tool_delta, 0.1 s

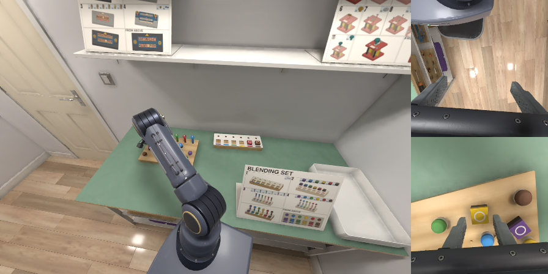R -333 728 582, 0 100 0, -95 0 31, 46. L -364 497 -155, 0 100 0, -39 0 -92, 110. Base. Head -67 46. Camera 1606, 0 72 70, 100 0 0

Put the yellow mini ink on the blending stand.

R499500518500500499500 L500500500 E500500
